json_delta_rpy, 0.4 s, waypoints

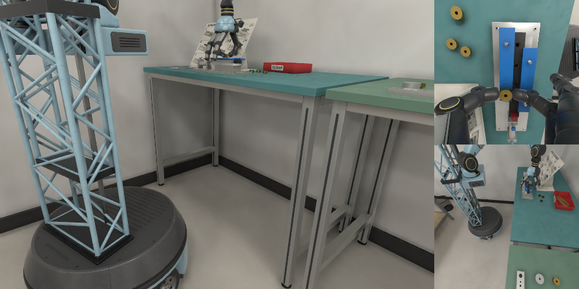R 618 -183 927, 0 -1 -100, -94 35 0, 22, tips 0 -25 158, 30 95 176, 0 20 160, -30 95 176. Base. Camera -510 -825 951, 80 49 -35, 53 -85 1

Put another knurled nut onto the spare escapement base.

{"arm": {"position": {"x": 0.1, "y": 0.1, "z": -0.1}, "grip": 0.24, "thumb": {"thumb_x": 0.0, "thumb_y": -5.8, "thumb_z": 0.0}, "index": {"index_x": 0.0, "index_y": 25.1, "index_z": -15.0}, "middle": {"middle_x": 0.0, "middle_y": 8.1, "middle_z": 0.0}, "ring": {"ring_x": 0.0, "ring_y": 25.6, "ring_z": -15.0}}}
